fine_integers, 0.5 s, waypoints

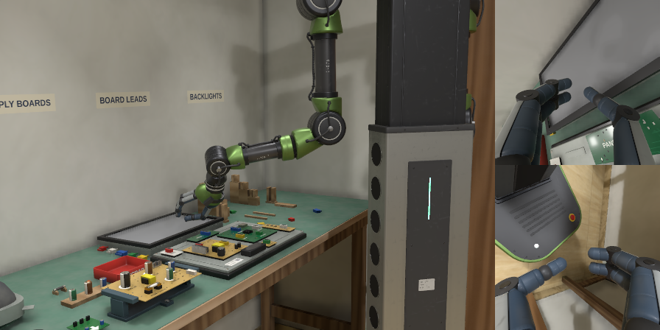R 127 -146 602, 13 66 -74, 39 65 65, 28, tips 0 -23 129, 12 22 131, -12 22 131. L 214 631 870, 41 68 -60, 18 -71 -68, 18, tips 0 18 145, 12 -17 146, -12 -17 146. Base. Camera -1396 683 1267, 98 -16 -15, -16 -99 -2
12690,-14604,60203,-6555,-28386,-11220,2805,0,-2311,12944,1151,2192,13062,-1152,2217,13092,21434,63103,87033,-22875,-59,-5890,1764,0,1803,14537,1152,-1683,14649,-1151,-1659,14630,0,0,0

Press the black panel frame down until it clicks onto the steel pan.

12668,-14605,60158,-6557,-28380,-11222,2831,0,-2317,12938,1151,2178,13065,-1152,2231,13093,23817,65241,86533,-22694,-10175,-4842,1795,0,1869,14537,1151,-1578,14575,-1152,-1543,14572,11,-27,-9
